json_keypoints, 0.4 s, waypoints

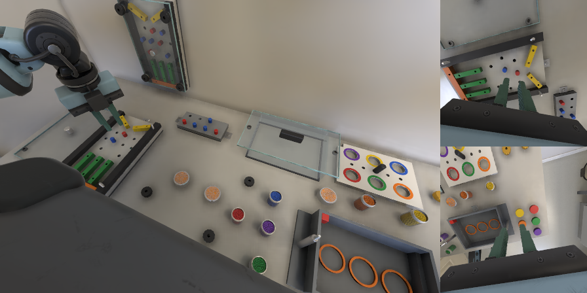R 372 -366 182, 0 0 -100, 0 -100 0, 26. L 400 424 85, 1 0 -100, 90 -44 1, 20. Base. Camera 209 30 430, 55 24 -80, 40 -91 0
{"right": {"points": [371.6, -366.3, 302.5, 372.1, -343.4, 182.5, 372.1, -389.3, 182.5]}, "left": {"points": [399.2, 423.9, 204.7, 418.3, 415.1, 84.9, 382.6, 432.7, 84.5]}, "base": [0.0, 0.0, 0.000]}

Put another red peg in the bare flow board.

{"right": {"points": [372.2, -366.6, 302.1, 372.7, -343.7, 182.1, 372.7, -389.6, 182.2]}, "left": {"points": [509.3, 313.4, 209.4, 528.8, 308.7, 89.5, 490.4, 319.5, 89.4]}, "base": [-0.1, -0.2, 0.000]}
